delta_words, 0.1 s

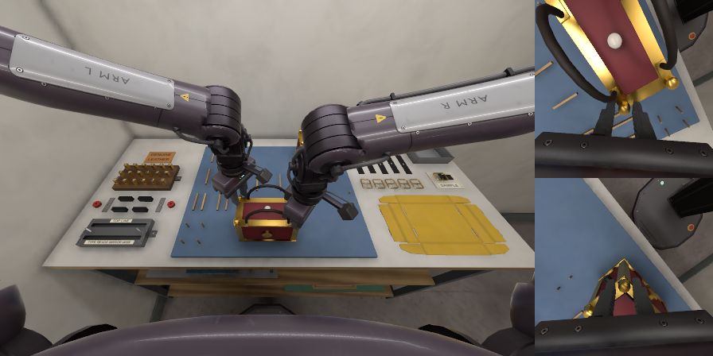R 83 444 227, 0 100 0, -59 -1 -80, 24. L -80 445 301, 0 100 0, -60 0 -80, 24. Base. Head 0 50. Camera 588, 0 77 64, 100 0 0

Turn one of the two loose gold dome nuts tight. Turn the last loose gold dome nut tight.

R up 6 ccw 27 L left 1 up 6 ccw 27 B500500500
